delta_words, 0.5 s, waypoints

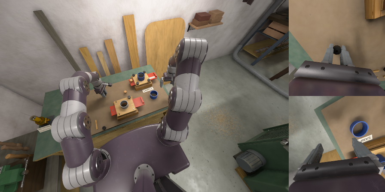R 188 617 502, 0 100 0, -99 0 -15, 94. L -351 710 469, 0 100 1, -13 1 -99, 25. Base. Camera 1615, 0 84 54, 100 0 0

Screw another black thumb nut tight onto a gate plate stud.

R right 1 tipaway 0 L right 77 up 56 near 62 tipnear 1 cw 7 close 25 B500500500
